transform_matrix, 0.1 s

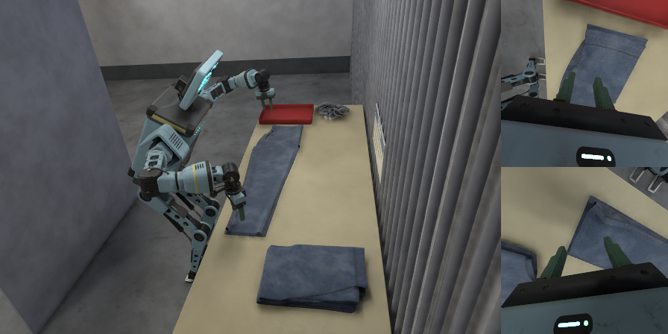R 475 -467 119, 3 4 -100, -62 79 1, 70. L 456 463 181, 9 0 -100, 100 -3 9, 35. Base. Camera 873 -1627 1127, -22 81 -54, 97 20 -10
right matrix: -0.785 -0.619 0.026 0.475 -0.618 0.785 0.038 -0.467 -0.044 0.014 -0.999 0.119; gripper: 0.070
left matrix: 0.025 0.996 0.087 0.456 1.000 -0.026 0.002 0.463 0.005 0.087 -0.996 0.181; gripper: 0.035
base: 0.000 0.000 0.000

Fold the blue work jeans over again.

right matrix: -0.864 -0.503 0.014 0.479 -0.502 0.864 0.044 -0.468 -0.034 0.031 -0.999 0.111
